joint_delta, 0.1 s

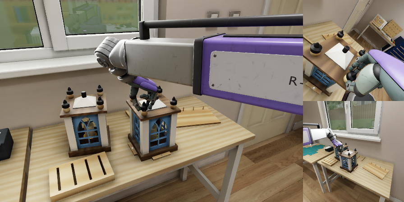R joints -27 85 157 -35 -96 111, 652 181 231, 4 1 -100, 11 -99 0, 25, tips 14 28 122, 25 68 123, 6 68 123, -7 29 64, -17 31 57. Torso joints 708. Base. Camera 84 392 550, 82 -35 -44, -39 -92 1

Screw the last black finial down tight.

R506494440483688266505t500498500i500502500m500502500r500499505l500499505 B500500500
